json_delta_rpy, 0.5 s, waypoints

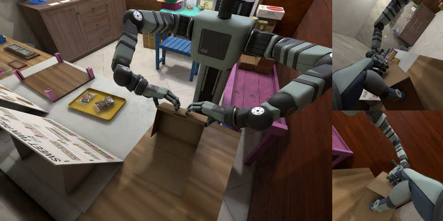R 525 -19 941, -7 47 -88, -28 84 47, 73, tips 15 -4 104, 18 82 106, 4 82 105, -12 79 102. L 511 103 940, 3 -47 -88, 6 88 -47, 73, tips 15 4 104, 18 -82 105, 3 -82 105, -13 -81 103. Base. Camera 911 186 1380, -60 -33 -73, -51 86 3

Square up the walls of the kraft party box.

{"right": {"position": {"x": -44.3, "y": -2.3, "z": -40.8}, "rotation": {"roll": 1.2, "pitch": -17.2, "yaw": 9.3}, "grip": 0.70, "thumb": {"thumb_x": -3.6, "thumb_y": 23.3, "thumb_z": 1.2}, "index": {"index_x": -0.1, "index_y": 0.6, "index_z": -0.2}, "middle": {"middle_x": 0.0, "middle_y": -0.2, "middle_z": 0.0}, "ring": {"ring_x": 0.7, "ring_y": 2.2, "ring_z": 0.1}}, "left": {"position": {"x": -43.8, "y": -7.4, "z": -39.8}, "rotation": {"roll": 3.5, "pitch": -17.0, "yaw": -10.0}, "grip": 0.72, "thumb": {"thumb_x": -3.8, "thumb_y": -22.7, "thumb_z": 1.1}, "index": {"index_x": 0.0, "index_y": -0.2, "index_z": 0.0}, "middle": {"middle_x": -0.2, "middle_y": -1.5, "middle_z": 0.6}, "ring": {"ring_x": 0.8, "ring_y": 3.0, "ring_z": -0.4}}, "base": {"forward": 0.1, "left": -0.1, "turn_left": 0.0}}
